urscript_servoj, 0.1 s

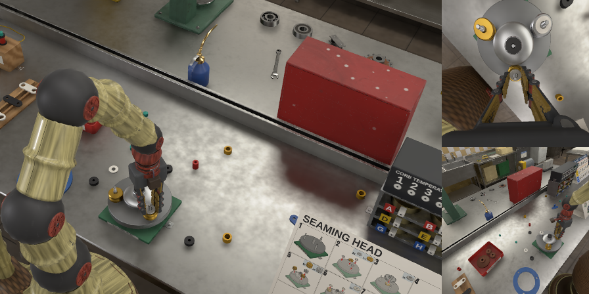R joints -17 -9 39 119 0 31 124, 378 107 104, 0 0 -100, 95 -30 0, 29. Torso joints 268. Base. Camera -287 -689 1467, 52 44 -73, 68 -73 5
servoj([-0.2953, -0.1576, 0.6733, 2.0796, 0.0022, 0.5452, 2.1668])
rq_move(199)
set_torso([0.268])
set_base([0.000, 0.000, 0.0000])

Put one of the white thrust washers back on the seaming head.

servoj([-0.2948, -0.1554, 0.6753, 2.0791, 0.0052, 0.5419, 2.1637])
rq_move(170)
